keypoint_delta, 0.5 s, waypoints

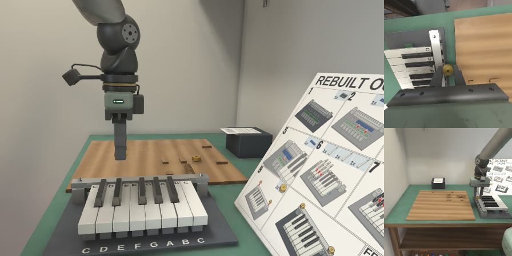R -136 165 531, 0 100 0, -20 0 98, 24. Base. Camera 262, 1 21 98, 100 -4 0

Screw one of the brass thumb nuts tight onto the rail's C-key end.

R432520458496501524504501476
